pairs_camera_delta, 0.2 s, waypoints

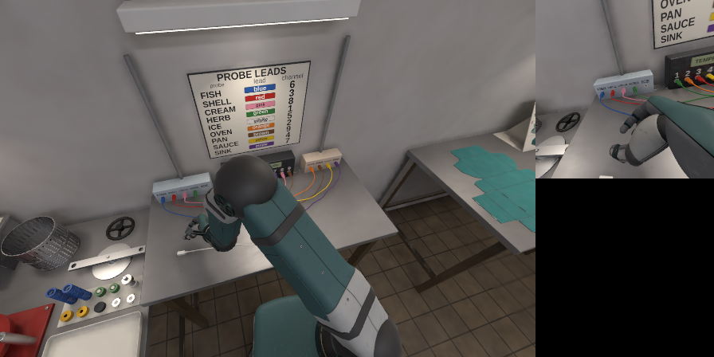R -299 201 793, -77 50 40, -1 -63 77, 13, tips 15 27 124, 16 67 126, 6 43 74. Base. Head 0 48. Camera 1661, 0 -67 -74

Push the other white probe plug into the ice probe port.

position x=+13 y=+19 z=-1 rotation rx=+5.8 ry=-1.1 rz=-6.1 grip=-1 thumb thumb_x=+0 thumb_y=+0 thumb_z=+0 index index_x=+0 index_y=-1 index_z=+0 middle middle_x=+0 middle_y=+0 middle_z=+0 | head pan=+0.0 tilt=-0.1
